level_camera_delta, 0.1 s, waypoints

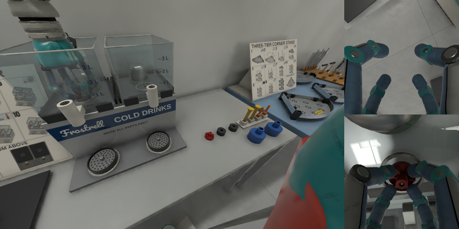R -257 159 287, -1 100 0, 86 1 -50, 23, tips 0 -18 123, 19 0 123, 0 19 123, -19 0 123. L -458 160 -195, -1 100 1, 79 0 62, 45, tips 0 30 123, 29 0 123, 0 -29 123, -29 0 123. Base. Head -38 40. Camera 1103, 0 64 77, 100 0 0

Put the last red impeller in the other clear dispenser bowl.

R500485501500500500499t500500500i500500499m500500500r500500500 L500500501499500499501i501500500m500499500r499500500 B500500500 E499502
